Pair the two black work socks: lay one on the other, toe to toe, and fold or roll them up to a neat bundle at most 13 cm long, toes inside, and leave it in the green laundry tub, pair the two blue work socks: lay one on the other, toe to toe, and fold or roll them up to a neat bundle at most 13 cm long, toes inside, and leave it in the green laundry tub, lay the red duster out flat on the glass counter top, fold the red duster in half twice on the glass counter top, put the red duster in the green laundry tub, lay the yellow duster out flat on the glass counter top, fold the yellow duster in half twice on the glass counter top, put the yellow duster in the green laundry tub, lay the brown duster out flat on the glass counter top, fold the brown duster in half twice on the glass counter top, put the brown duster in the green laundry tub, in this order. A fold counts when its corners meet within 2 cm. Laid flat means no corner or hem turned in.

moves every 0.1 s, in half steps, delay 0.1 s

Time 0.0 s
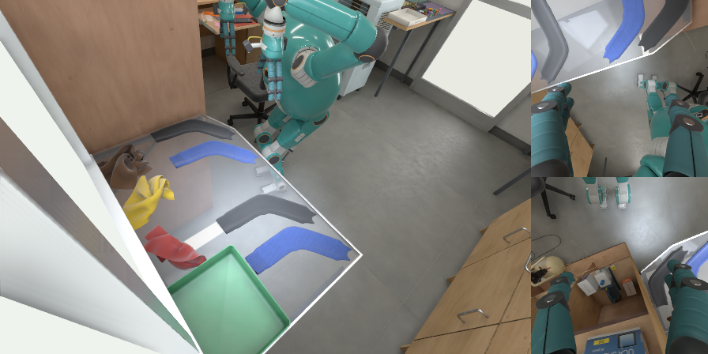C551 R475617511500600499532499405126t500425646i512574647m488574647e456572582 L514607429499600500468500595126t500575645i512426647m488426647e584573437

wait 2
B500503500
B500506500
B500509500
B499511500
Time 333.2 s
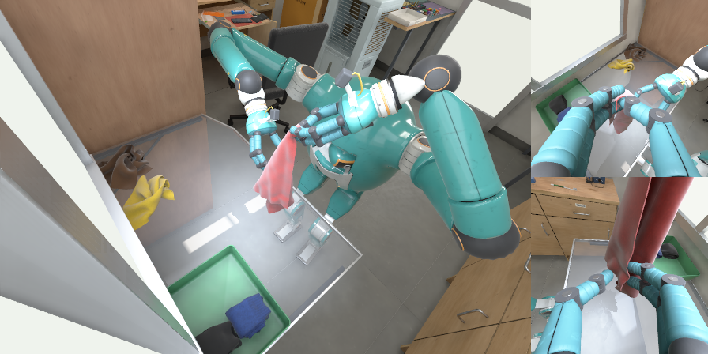C551 R520628364534553423418477448014t500485646i512516646m488516647e474600479 L527582346424564508513503599000t500504645i512499647m488500646e612594301

R500500497t500506500i500496500m500495500
R500502497t500506500i500496500m500495500
Rt500506500i500496500m500495500
Rt500506500i500496500m500495500
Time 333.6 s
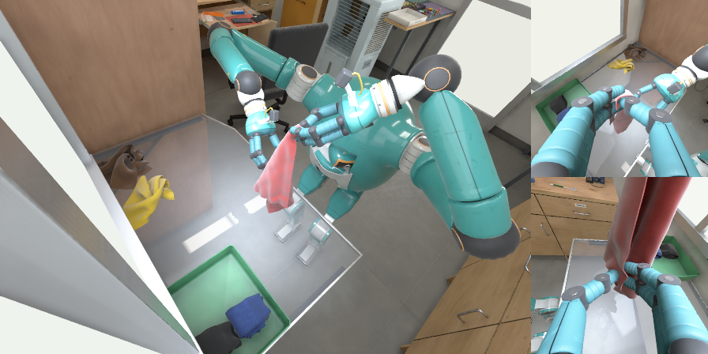C551 R519628363534553423418477448002t500492646i512512646m488510647e474600478 L527582346424564508513503599000t500504645i512499647m488500646e612594301

Rt500506500i500495500m500495500
Ri500495500m500494499
Ri500494500m500493499
Rt500503498i500493499m500492498
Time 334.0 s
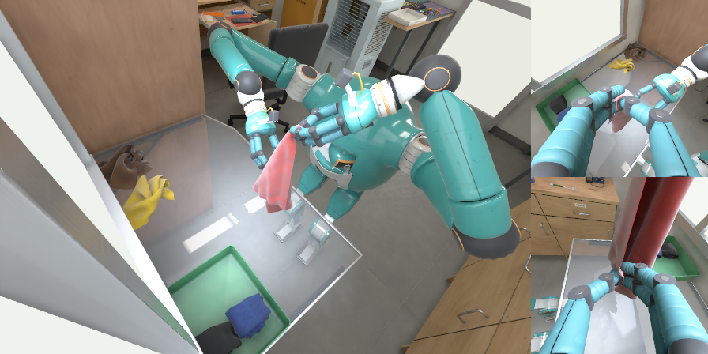C551 R519628363534553423418477448000t500495647i512509648m488508648e474600478 L527582346424564508513503599000t500504645i512499647m488500646e612594301

Ri500492499m500492499
Rt500509496i500494497m500494497
Rt500518491i500489494m500488494
Rt500526486i500483491m500482490
Rt500528483i500480489m500479488
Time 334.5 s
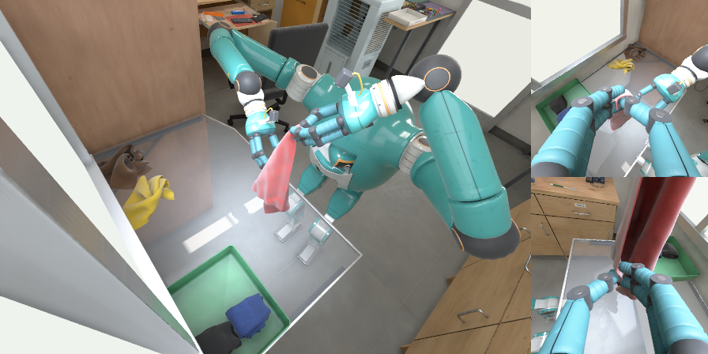C551 R519628363534553423418477448000t500494647i512507648m488506648e474600478 L527582346424564508513503599000t500504645i512499647m488500646e612594301

Rm500480489
hold
hold
Ri500480490
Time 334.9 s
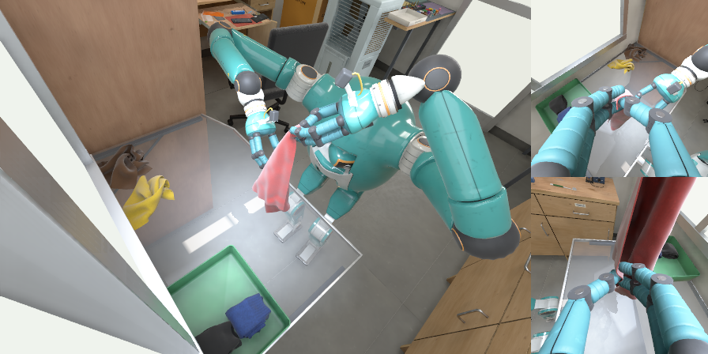C551 R519628364534553423418477448000t500495647i512507647m488504647e474600478 L527582346424564508513503599000t500504645i512499647m488500646e612594301

R499500501 L501500501506494497500
R497498506506500500500 L503502503513486490500
R499498510511498500500 L504504504518478484500
R499498513511498500500 L506504506521474484500
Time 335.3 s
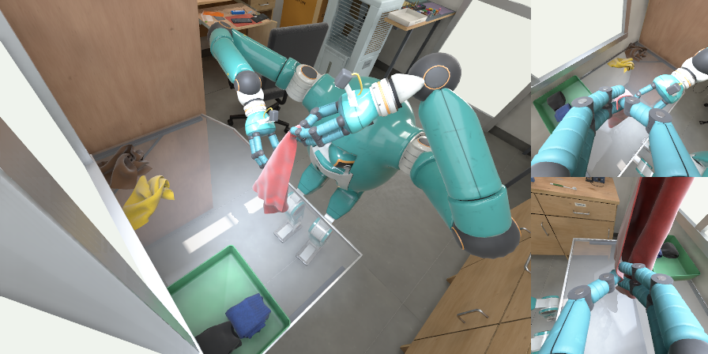C551 R519628364534554423418477447000t500495646i512507647m488504647e474600479 L527583346425566508508498600000t500504645i512499647m488500646e612593302

R497498514511498500500t500526484 L506504506523474483500
R496496516511498500500 L506506506523474483500
R494496517511498500500 L507508507523474483500
R496496518510496501500 L509508506521474484500
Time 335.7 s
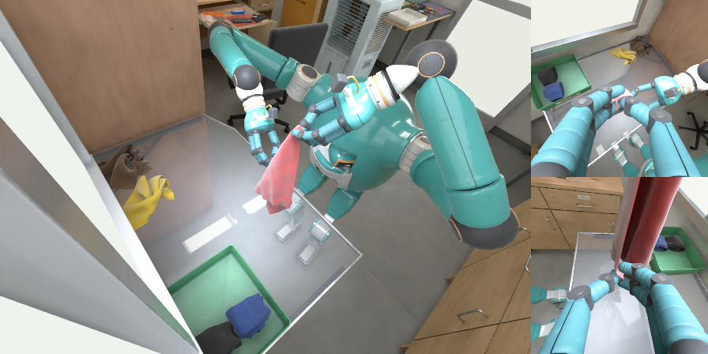C551 R519628367536561429419482444000t500495646i512507647m488504647e474599479 L528584348433574506488482598000t500504645i512499647m488500646e609589304

R496496521510496501500 L510508507523474483500
R496496521511498500500 L510510507523474483500
R494494523511498500500 L509510508523474483500
R496494524511498500500 L510512507521474482500
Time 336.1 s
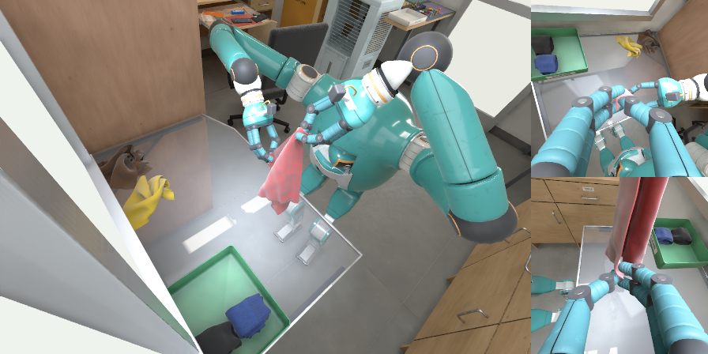C551 R518627372537566435420486441000t500495646i512507647m488503647e475598480 L531586349441581506467469589000t500504645i512499647m488501646e607587306

R494494525510498499500 L511514508523474483500
R494492525510498499500 L513516510521474484500
R493492527511496500500e507490510 L514516508523474483500
R493492527511496500500 L513516507523476483500
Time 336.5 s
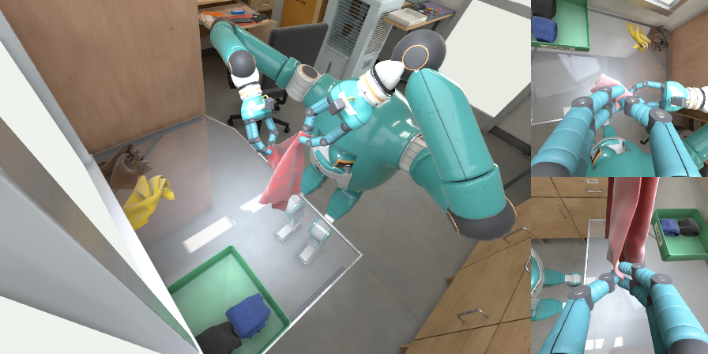C551 R516626378538571441421492439000t500495646i512506647m488503646e476597484 L534590351451587510444460573000t500504645i512499647m488501646e606586307

R494492528511498500500 L511518508523474483500
R493490527511498500500 L513518510523474483500
R493488527511498500500 L513518510523474483500
R493488527513498501500 L513520510523474483500e510502496
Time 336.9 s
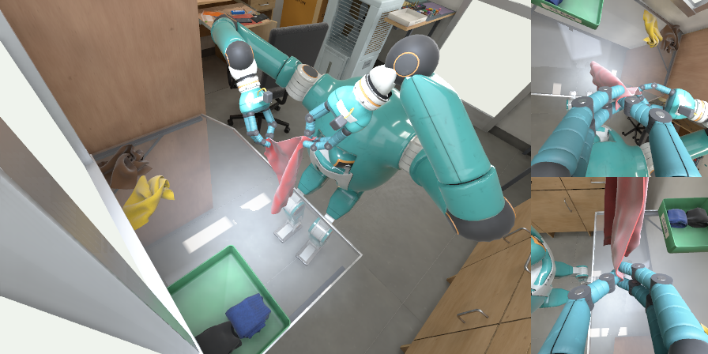C551 R515624384539575447422497437000t500496646i512506647m488502646e477596485 L536593353459590516429457556000t500504645i512499647m488501646e606586306

R496490527511498500500 L511522511523476483500
R496488527511496500500 L514520511523476483500
R494488525511496500500 L513522513523474483500
R496488524511498500500 L511522511523474483500
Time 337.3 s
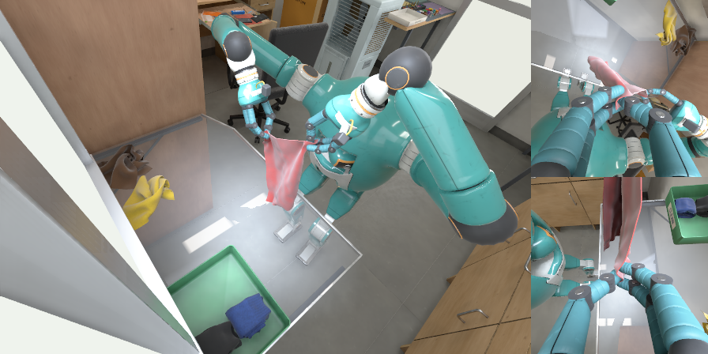C551 R514622390540580455424502435000t500496646i512506647m488502646e478595487 L539597356466591524415459534000t500504645i512498647m488500646e608588305

R496488524511498500500 L511522511521474482500
R496488524511498500500 L510520513523474483500
R496488524511498500500 L511520514523474483500
R497488523511498500500 L510520513523474483500
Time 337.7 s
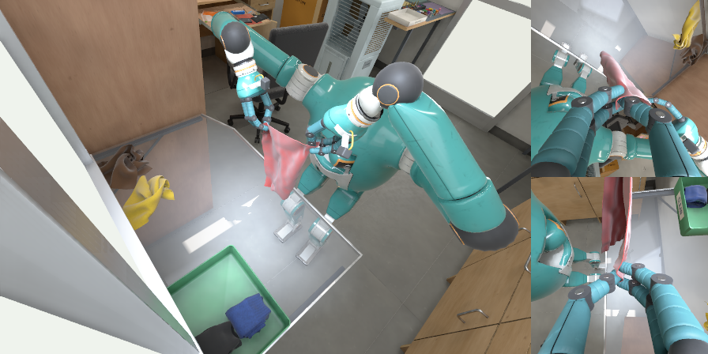C551 R513619395541583462425507435000t500496646i512506647m488502646e478594487 L542602359472590533406467510000t500504645i512498647m488500646e610590304

R499490521511496500500 L509520511523474483500
R499490521511496500500 L510520513523476483500
R497490520511498500500 L510518513523476483500
R499490518511498500500 L507518513521474484500
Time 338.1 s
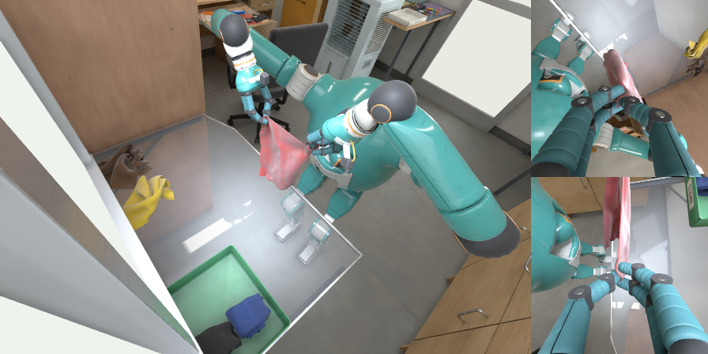C551 R513617401542586471426513434000t500496646i512506647m488502646e478593486 L544607362476586544403481485000t500504645i512498647m488500646e613594301

R500492517511498500500 L507516513523474483500
R499492516511498500500 L507516510523474483500
R497492514511496500500 L507514510523474483500
R500494514511496500500 L506514508523474483500
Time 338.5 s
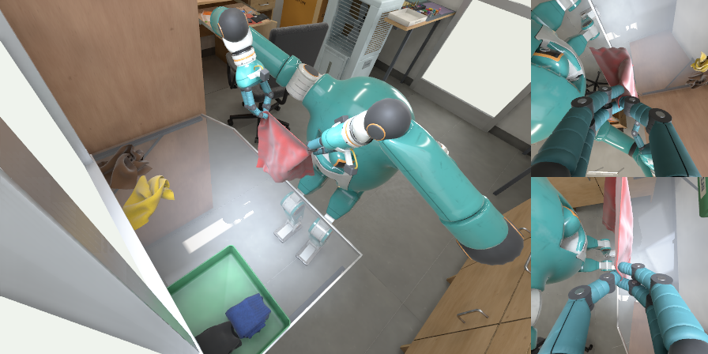C551 R512615404542588477427518434000t500496646i512506647m488502646e478593485 L545610365477582553406495466000t500504645i512498647m488500646e616596300

R499494513511498500500 L506512508523474483500
R499494513511498500500 L507512507523474483500
R500496511511498500500 L506510506521474484500
R499496510511498500500 L504510504523474483500
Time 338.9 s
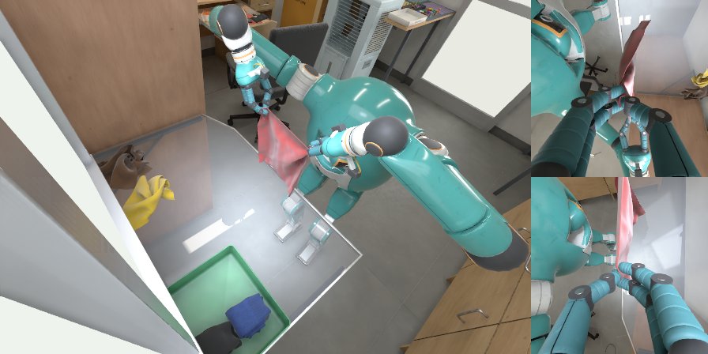C551 R512614407543589486429524434000t500496646i512507647m488502646e477592482 L546613368475574563416516448000t500504645i512498647m488500646e622600298

R497496508511498500500 L504508504518478484500
hold
L503500497503496497500
hold
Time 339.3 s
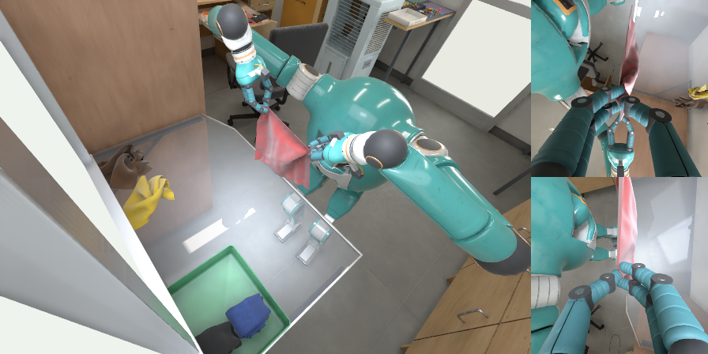C551 R513613409543590492429528435000t500497646i512507647m488502646e477591480 L547614369473569567424528441000t500504645i512498647m488500646e624601297

hold
R499500501
hold
hold
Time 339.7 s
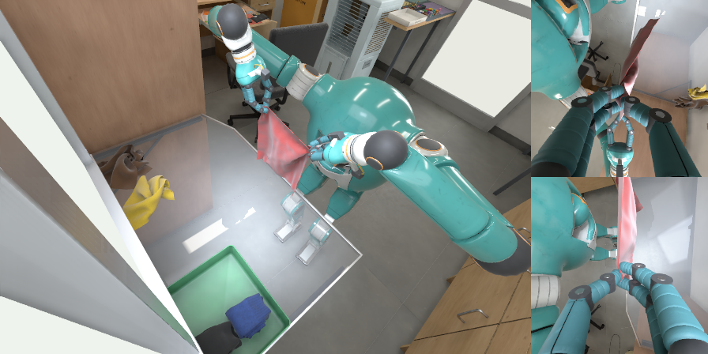C551 R513613409543590492429528435000t500497646i512507648m488502646e477591480 L547614369473569567425529441000t500504645i512498647m488500646e624601297

hold
hold
hold
hold
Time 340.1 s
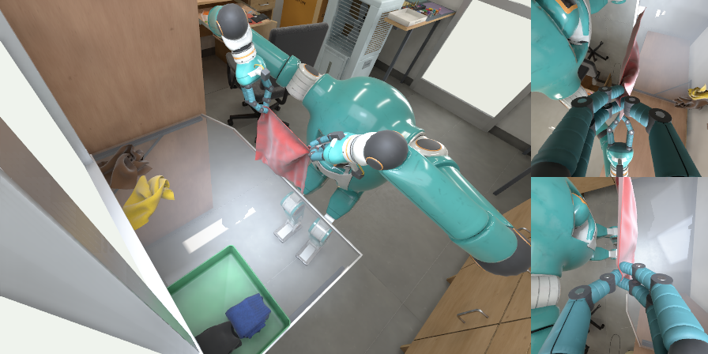C551 R513613409543590492429528435000t500497646i512507648m488502646e477591480 L547614369473569567425529441000t500504645i512498647m488500646e624601297

hold
hold
hold
hold
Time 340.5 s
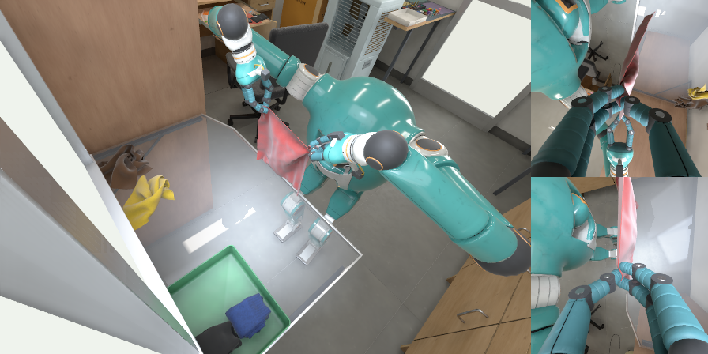C551 R513613409543590492429528435000t500497646i512508648m488502646e477591480 L547614369473569567425529441000t500504645i512498647m488500646e624601297

hold
hold
hold
hold
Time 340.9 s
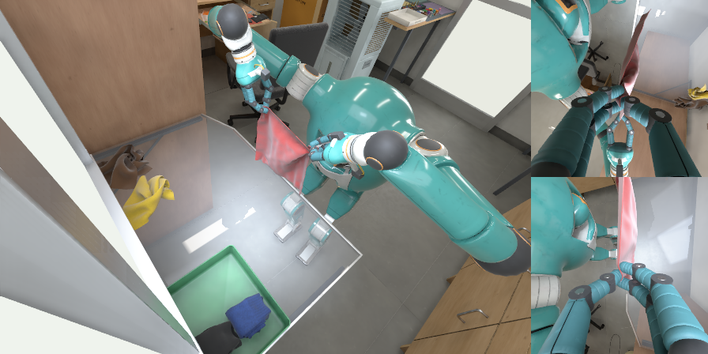C551 R513613409543590492429528435000t500497646i512508648m488502646e477591480 L547614369473569567425529441000t500504645i512498647m488500646e624601297

hold
hold
hold
hold
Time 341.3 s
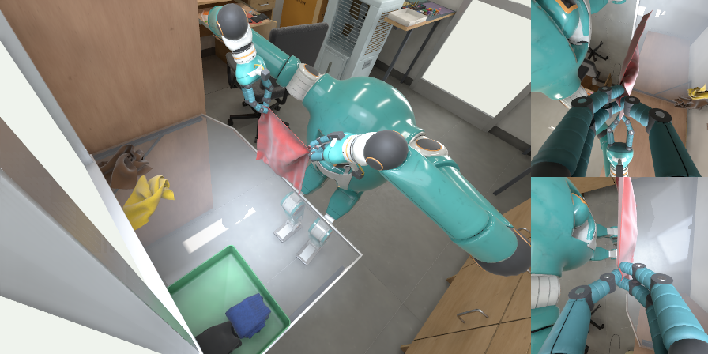C551 R513613409543590492429528435000t500497646i512508648m488502646e477591480 L547614369473569567425529441000t500504645i512498647m488500646e624601297

hold
hold
hold
hold
